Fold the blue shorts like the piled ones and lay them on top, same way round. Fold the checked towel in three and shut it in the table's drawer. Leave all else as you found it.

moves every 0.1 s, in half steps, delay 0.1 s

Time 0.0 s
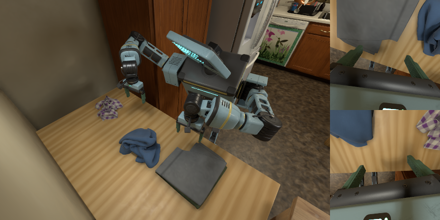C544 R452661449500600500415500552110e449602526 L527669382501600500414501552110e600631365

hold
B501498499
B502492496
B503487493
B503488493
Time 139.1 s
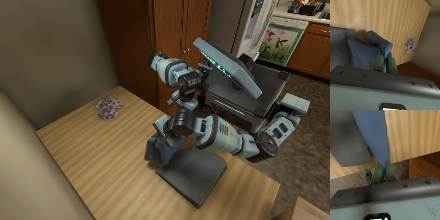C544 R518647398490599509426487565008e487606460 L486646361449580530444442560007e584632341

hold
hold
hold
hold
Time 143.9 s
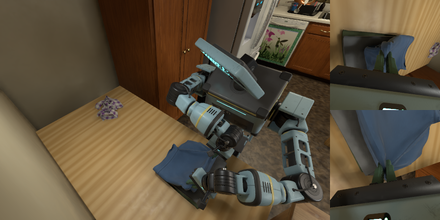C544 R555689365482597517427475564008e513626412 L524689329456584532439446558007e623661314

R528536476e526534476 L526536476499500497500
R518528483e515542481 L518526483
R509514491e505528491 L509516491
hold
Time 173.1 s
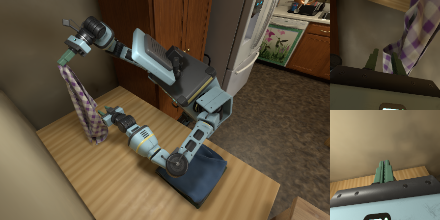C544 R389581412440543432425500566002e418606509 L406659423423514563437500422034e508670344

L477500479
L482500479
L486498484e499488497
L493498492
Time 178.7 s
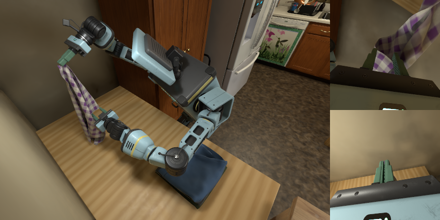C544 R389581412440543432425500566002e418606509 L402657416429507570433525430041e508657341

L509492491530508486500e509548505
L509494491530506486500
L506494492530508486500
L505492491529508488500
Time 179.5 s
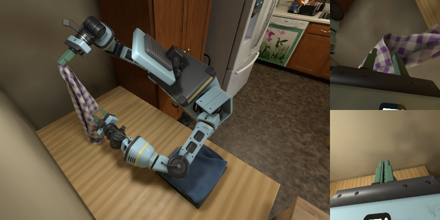C544 R389581412440543432425500566002e418606509 L405654413436490576436562455041e510675344

L500500500
hold
hold
hold
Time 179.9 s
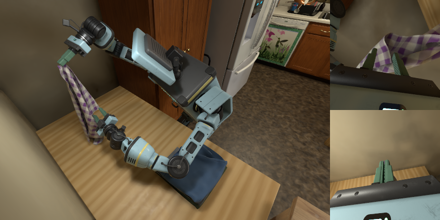C544 R389581412440543432425500566002e418606509 L405654413436488576437564457041e510676345

hold
hold
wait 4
Le499482493
Le499470488
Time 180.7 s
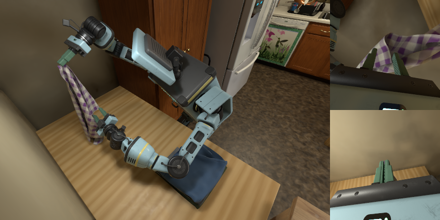C544 R389581412440543432425500566002e418606509 L405654413437488576436564457041e510676345

L500500500e499468488
Le498470490
Le500472491
Le499472493
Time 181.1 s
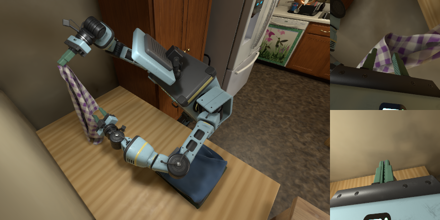C544 R389581412440543432425500566002e418606509 L405654413436488576437564457041e510669342

L501500503e499472493
Le498472495
Le498472495
Le498468495
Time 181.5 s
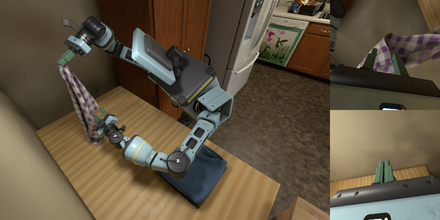C544 R389581412440543432425500566002e418606509 L405654413436488576437564457041e510663341

hold
hold
hold
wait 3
L498500499505502498500
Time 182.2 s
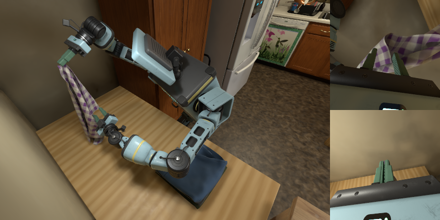C544 R389581412440543432425500566002e418606509 L405654413436488576437564457041e510659340

L496500498512504495500e495504504
L495498497519506490500
L495496497524506488500
L492498498526506489500
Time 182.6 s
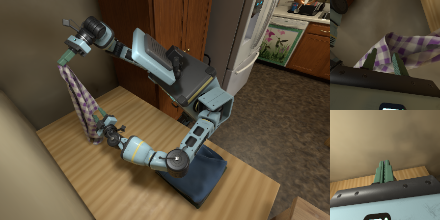C544 R389581412440543432425500566002e418606509 L404654413438485577438570464041e509660341

L490496502526508489500
L486494504527508487500
L485490508524506488500
L486490509519506490500
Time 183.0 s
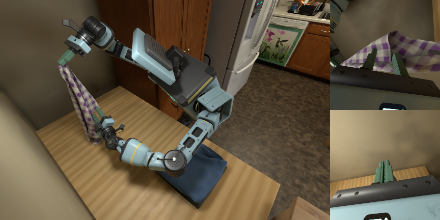C544 R389581412440543432425500566002e418606509 L402653413440475576444581483041e507665344

L487490507514504494500
L493492505508502497500
L497498501
hold
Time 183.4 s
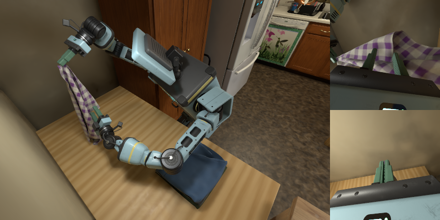C544 R389581412440543432425500566002e418606509 L399651415441469575448585494041e504667347

hold
hold
hold
hold
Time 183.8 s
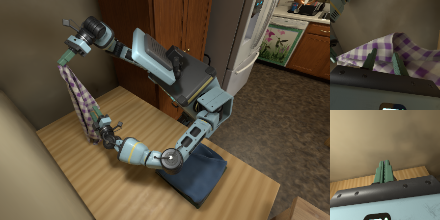C544 R389581412440543432425500566002e418606509 L399651414441469575448585494041e504667347

hold
hold
hold
L498512504
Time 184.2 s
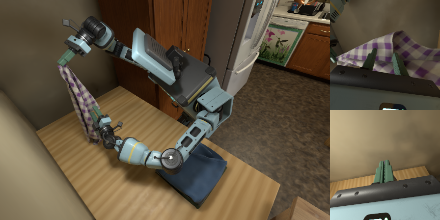C544 R389581412440543432425500566002e418606509 L399651414441469575448585494041e504667347

L494522506501498498500
L490516511
L485504515
L480496521
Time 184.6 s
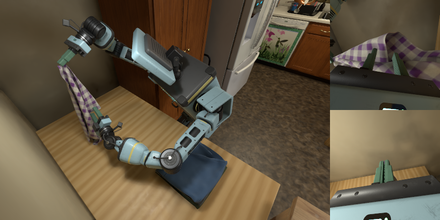C544 R389581412440543432425500566002e418606509 L398654416440469574448585494041e503669348

L476494524
L485494515
L495498504
hold
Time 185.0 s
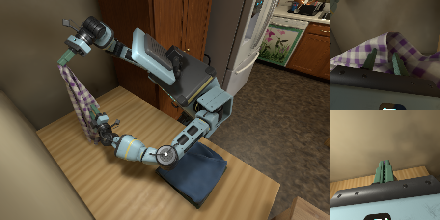C544 R389581412440543432425500566002e418606509 L394653420440469574448585494041e499668352

hold
hold
hold
hold
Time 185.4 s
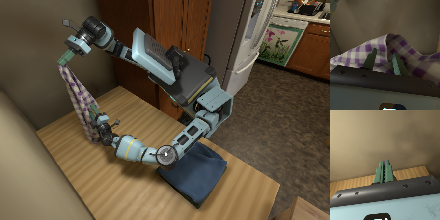C544 R389581412440543432425500566002e418606509 L394653420440469574448585493041e499668352

hold
hold
hold
hold
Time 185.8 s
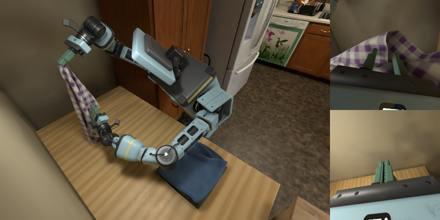C544 R389581412440543432425500566002e418606509 L394653420440469574448585493041e499668352

hold
hold
hold
hold
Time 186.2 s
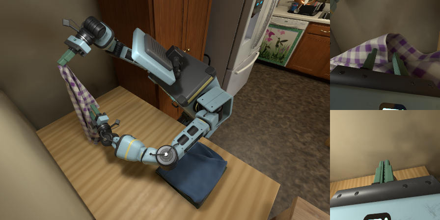C544 R389581412440543432425500566002e418606509 L394653420440469574448585493041e499668352

hold
L500492500498500499514
L502482501
L503478499
L501478498
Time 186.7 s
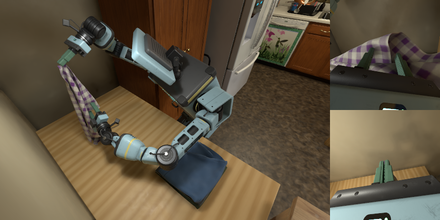C544 R389581412440543432425500566002e418606509 L394651420440470574449585493055e499667352

L501478498
L503480499499502502500e497480496
L501488498
hold
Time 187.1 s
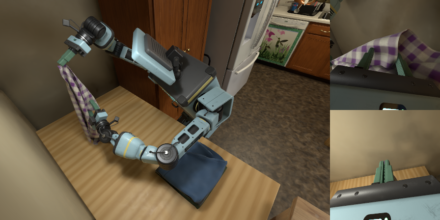C544 R389581412440543432425500566002e418606509 L395646420441470575448585493055e499663351

hold
hold
hold
hold
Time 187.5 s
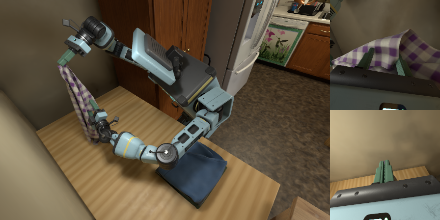C544 R389581412440543432425500566002e418606509 L394646419441470575448585493055e499663351

hold
hold
hold
L500500500500500500493
L499508497
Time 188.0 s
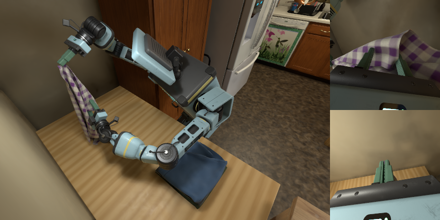C544 R389581412440543432425500566002e418606509 L394646419441470575448585493055e499663351

L496514495503500499493
L495518493
L495516493500498500493
L497510496
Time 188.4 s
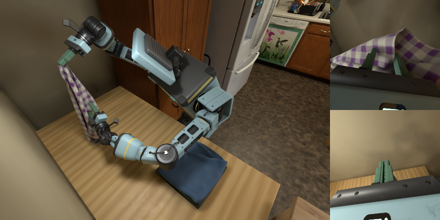C544 R389581412440543432425500566002e418606509 L394649418441469574448585494038e499665351

L498504499500500500493
L500500500
L500500500500500500493
hold
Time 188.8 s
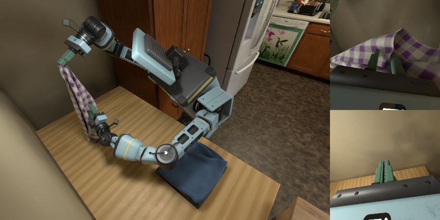C544 R389581412440543432425500566002e418606509 L393650418440470574448585493024e498665351

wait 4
L500500500500500500495
L500502500
L498502499500500500495
L497504501
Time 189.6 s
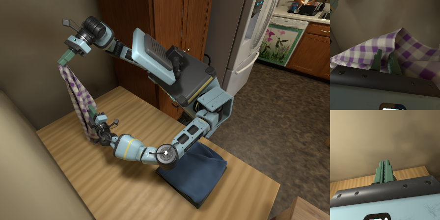C544 R389581412440543432425500566002e418606509 L393650418440470574448585493018e499665351

L497504501500500500495
L497504501
L498504499500500500497
hold
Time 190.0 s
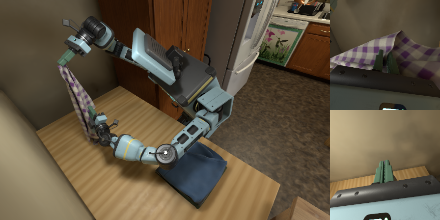C544 R389581412440543432425500566002e418606509 L393651418440469574448585493011e498666352

L500502500500500500497
hold
hold
hold
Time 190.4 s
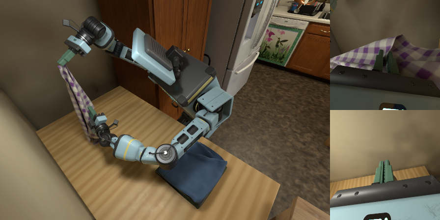C544 R389581412440543432425500566002e418606509 L393651418440469574448585493010e498666352

hold
hold
hold
hold
hold
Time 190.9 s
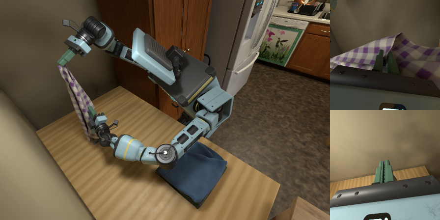C544 R389581412440543432425500566002e418606509 L393651418440469574448585493010e498666352

hold
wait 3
L500500500500500500495
hold
L500500500500500500495
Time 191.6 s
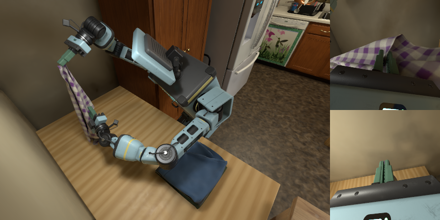C544 R389581412440543432425500566002e418606509 L393651418440469574448585493009e498666352

L500500500500500500495
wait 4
R500500500496502498500 L509496496494500503500
R497500501492506494500 L521492491487500507500
R497498501490508488500 L533490484479498509500
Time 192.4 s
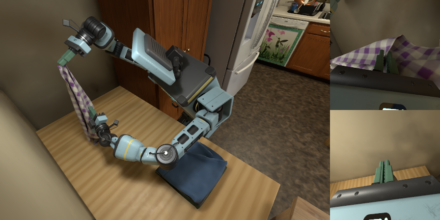C544 R389581412440542432426502567002e418606509 L394651417441471575447584491008e499665351

R496498500490510485500 L540486480474496511500
R496498500487512486500 L540482476473498513500
R495500502487512486500e502496501 L536482474473498513500
R495500502487510486500 L533482472473498513500
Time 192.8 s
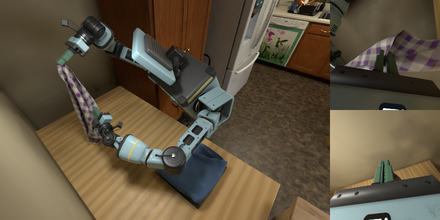C544 R388581412439543433433516572002e418607508 L402648413441480578440576474008e506659343

R495498502487510486500 L534482470473498513500
R493500501488512485500 L534482470473498513500
R496498500488512485500 L532480469472498515500e534446478
R496498500487510486500 L532480469472498515500e535444480
